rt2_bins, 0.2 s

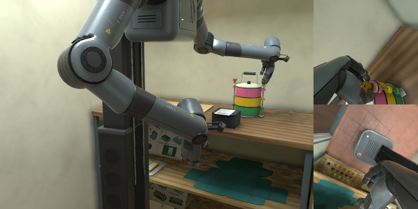R 190 -6 886, 14 92 -36, -29 -31 -91, 35, tips 17 21 124, 26 72 125, 6 73 124, -15 73 121. L 382 719 1047, -29 4 -96, -18 -98 2, 24, tips 17 -27 123, 25 -68 124, 6 -67 124, -13 -41 58. Base. Camera 356 -884 1244, -35 91 -21, 93 36 -1

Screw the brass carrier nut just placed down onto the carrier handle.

0 128 128 128 128 128 128 163 128 128 128 128 128 128 128 128 128 128 128 128 128 129 129 129 129 201 193 128 128 128 128 128 128 128 128 128 128 128 128 128 128 128
